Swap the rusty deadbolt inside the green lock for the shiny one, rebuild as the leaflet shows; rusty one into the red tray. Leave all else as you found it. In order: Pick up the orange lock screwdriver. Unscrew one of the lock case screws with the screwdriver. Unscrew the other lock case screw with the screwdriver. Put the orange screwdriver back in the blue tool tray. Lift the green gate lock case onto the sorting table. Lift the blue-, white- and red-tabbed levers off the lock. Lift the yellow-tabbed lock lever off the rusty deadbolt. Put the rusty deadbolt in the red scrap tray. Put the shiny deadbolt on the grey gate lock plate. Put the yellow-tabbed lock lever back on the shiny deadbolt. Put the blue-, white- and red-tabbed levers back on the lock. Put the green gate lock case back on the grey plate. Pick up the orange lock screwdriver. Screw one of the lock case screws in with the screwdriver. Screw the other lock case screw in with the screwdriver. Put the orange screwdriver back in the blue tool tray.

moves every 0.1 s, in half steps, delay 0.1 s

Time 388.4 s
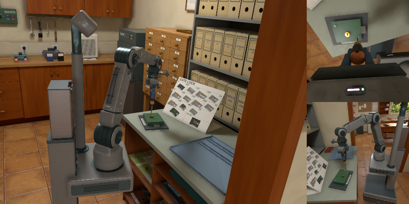C520 R508637641500600499530499405032e470561563

R510494525500410500500
R513494526500400500500
R513494526500394500500
R513494526500392500500
R513496528500394500500
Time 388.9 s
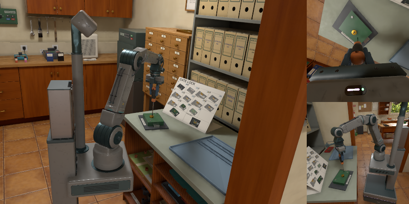C520 R510635648500600499593500462032e476564567

R513498528502394500500
R513500526500394500500
R513500526500392500500
R513500528500392500500
R513500528502394498500
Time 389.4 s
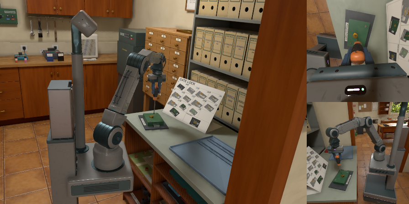C520 R514635655500600499582501557032e483569573

R513500528502394500500
R513502526500394500500
R513504526500392500500
R513506526500394500500
R513504526502398500500
